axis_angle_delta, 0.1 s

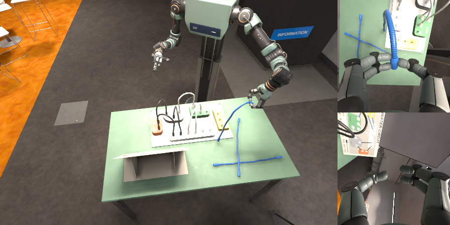R 533 -160 421, 90 44 -1, -17 36 92, 23, tips 0 -20 129, 12 19 131, -12 20 131. L 500 463 358, 11 -33 -94, -75 -65 14, 10, tips 0 15 130, 12 -12 131, -12 -12 132. Base. Camera 1335 420 1188, -53 -33 -78, -49 87 -4

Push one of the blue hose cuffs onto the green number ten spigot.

right position: 0.0 0.0 0.0; thumb: 0.0 0.0 0.0; index: 0.0 0.0 0.0; middle: 0.0 0.0 0.0
left position: 0.0 0.0 0.0; gripper: 0.0; thumb: 0.0 -1.2 -0.7; index: 0.0 0.9 -0.5; middle: 0.0 1.2 -0.6
base: 0.0 0.0 0.0
